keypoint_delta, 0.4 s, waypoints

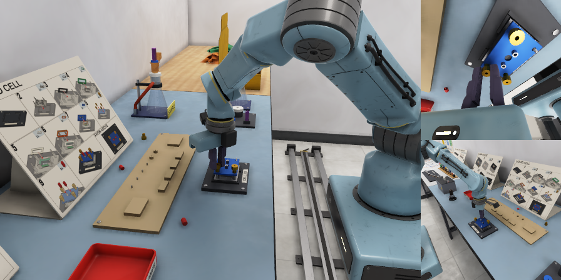R 26 400 782, 0 100 1, 80 -1 60, 15. Base. Camera 459, 0 40 92, 100 -1 0

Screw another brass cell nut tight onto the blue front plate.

R499500500489500489512500508 B500500500
